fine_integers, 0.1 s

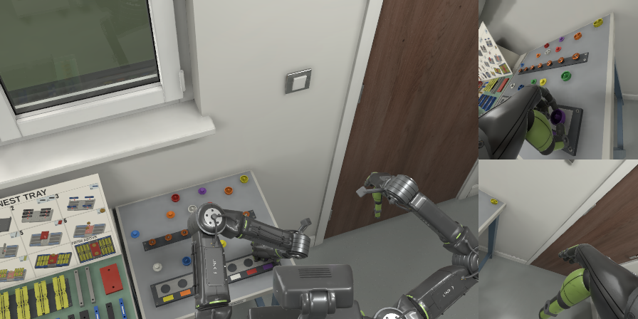R 452 -281 1038, 0 0 -100, 100 0 0, 96, tips 15 -12 123, 21 106 124, 4 106 125, -13 107 122, -28 104 102. L 399 50 817, 2 2 -100, -57 -82 -3, 14, tips 17 -26 107, 18 -66 108, 6 -44 66, -10 -42 59, -21 -41 53. Base. Camera -444 207 2406, 62 -5 -78, -8 -100 0
45158,-28058,103848,-22206,-22187,4,9600,1496,-1204,12306,2111,10565,12424,396,10633,12532,-1254,10668,12163,-2814,10435,10223,39882,4959,81658,-29736,9250,-178,1445,1661,-2561,10695,1826,-6572,10815,631,-4439,6597,-962,-4187,5896,-2131,-4087,5340,0,0,0

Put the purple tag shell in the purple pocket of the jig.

45169,-28053,103834,-22206,-22187,8,9600,1492,-1200,12307,2112,10562,12425,393,10631,12533,-1256,10666,12164,-2816,10434,10224,39856,5048,81662,-29732,9258,-178,1034,1664,-2705,10566,1848,-6156,10683,633,-4391,6632,-969,-4204,5871,-2070,-4047,5412,3,-4,-2
